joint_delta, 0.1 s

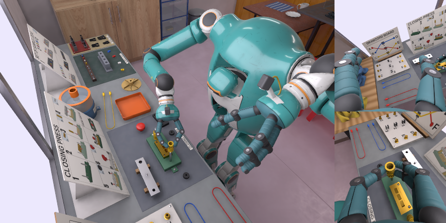R joints 56 39 -52 119 52 -54 105, 423 68 134, 31 72 -62, 92 -40 -1, 15, tips 0 -17 145, 12 15 146, -12 15 146. L joints 30 88 25 136 -102 81 -66, 424 314 437, 86 -13 -50, -32 -89 -33, 126, tips 0 75 145, 12 -74 147, -12 -74 147. Torso joints 480. Base. Camera 672 495 809, -34 -61 -71, -87 49 -1

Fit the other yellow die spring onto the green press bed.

R477502500505477526492485t500513495i500490496m500492497 L500501500500500500501500
